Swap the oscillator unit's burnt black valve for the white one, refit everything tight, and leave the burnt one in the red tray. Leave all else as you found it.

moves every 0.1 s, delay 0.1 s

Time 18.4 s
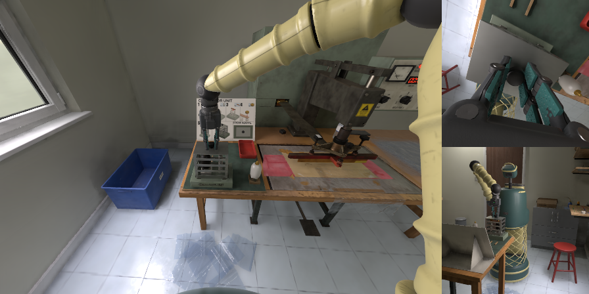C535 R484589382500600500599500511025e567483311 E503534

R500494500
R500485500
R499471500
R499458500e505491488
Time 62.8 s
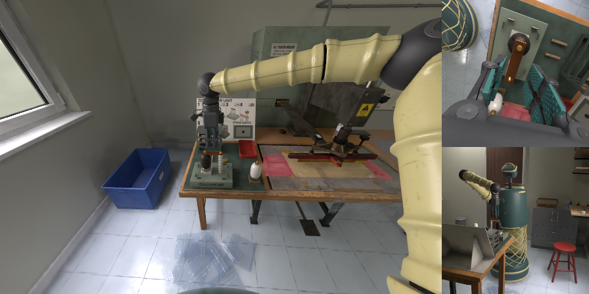C535 R485588383500600500503500600039e589506327 E503534

hold
hold
R500505500
R501511500
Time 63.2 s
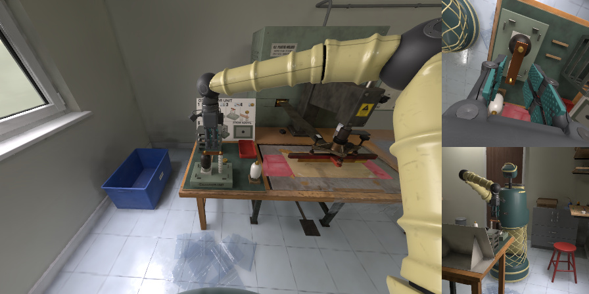C535 R485588383500600500503500600039e589506327 E503534

R501518500
R500521500500500500495e501509506
R500518499
R500512500
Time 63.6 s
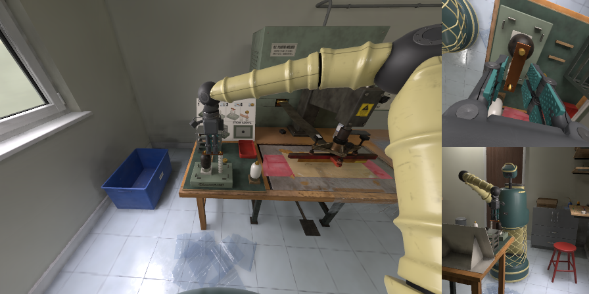C535 R485596382500600500503500600034e589509329 E503534

R500505500
hold
hold
R500500499
R500500499500500500479
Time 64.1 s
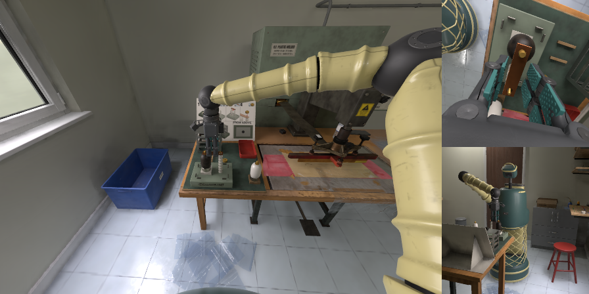C535 R485598383500600500503500600034e589510330 E503534

hold
hold
hold
R499499500
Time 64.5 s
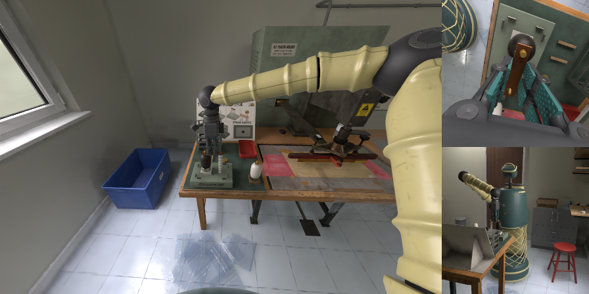C535 R485598382500600500503500600021e589510330 E503534

R499493500
R499487501
R498486508
R494489517e492503505
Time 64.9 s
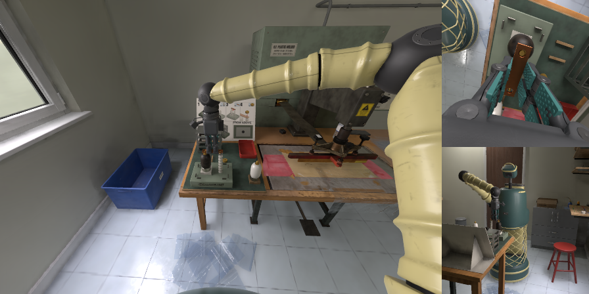C535 R485596383500600500503500600021e588509329 E503534

R489496533e483510513
R486502546e474515519
R484513551e470521522
R485524549e469525523
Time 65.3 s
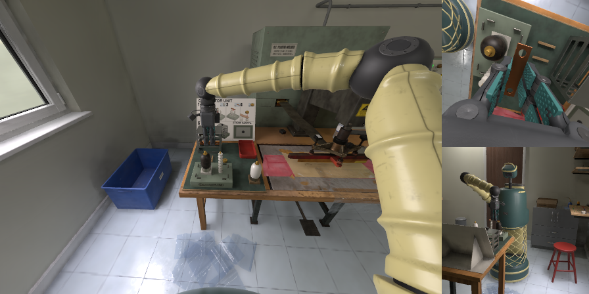C535 R480594399500600499503501600021e581513334 E503534

R488540539e476529521
R492552527e483530519
R495558516e489530517
R497557510e493529514
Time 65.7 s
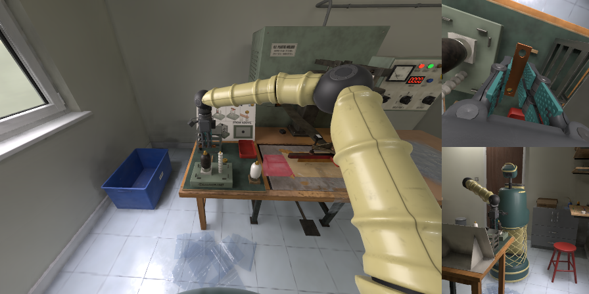C535 R476612414500600499503501600021e570525344 E503534

R498549505e495524511
R500539501e498517507
R500525500e499510504
R500515499e500508503
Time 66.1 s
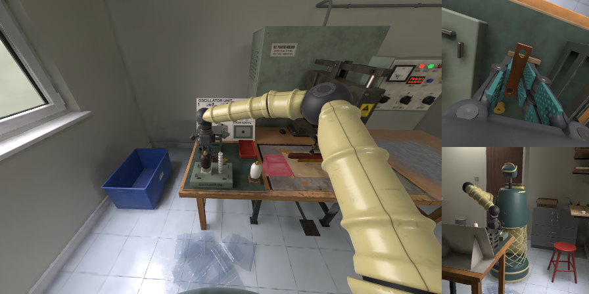C535 R475630416500600499503501600021e567536348 E503534

R500506500
R501502499
hold
R500501500
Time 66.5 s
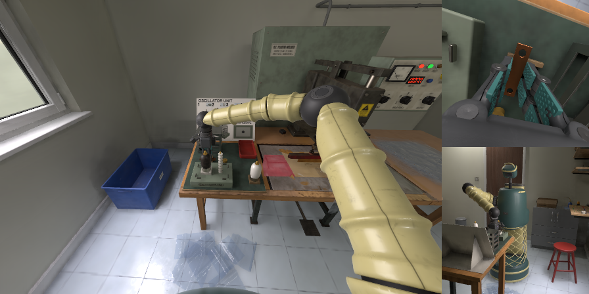C535 R475634416500600500503500600021e567538349 E503534

R500501500500500500514
hold
hold
hold
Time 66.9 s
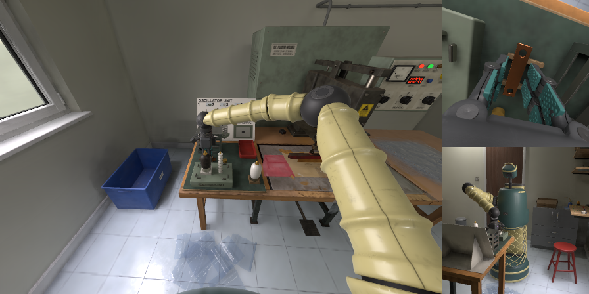C535 R475634416500600500503500600035e567538349 E503534

R500499500
R500492500
R499481500
R497466497500500499500
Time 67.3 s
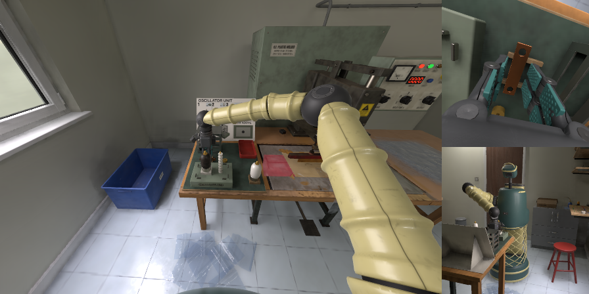C535 R475632416500600500503500600035e567537349 E503534

R493454493500500496513e492476491
R487452485500500484500e467474492
R482454478499500472521e436470490
R477459471498500465500e417470485
